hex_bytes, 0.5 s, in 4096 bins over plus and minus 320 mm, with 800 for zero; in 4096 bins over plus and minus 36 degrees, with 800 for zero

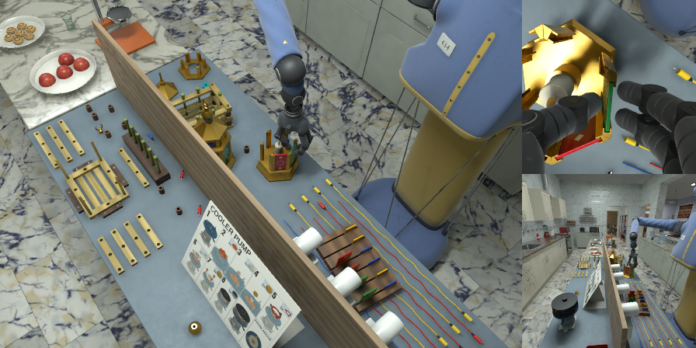R 115 1252 964, 6 100 -4, 92 -7 -40, 13, tips 0 -19 177, 15 17 178, -15 17 178. Base. Camera 2202, 0 83 56, 100 0 0

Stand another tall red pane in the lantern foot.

789883708804809860E1C8007F380080081180080080C800800800800
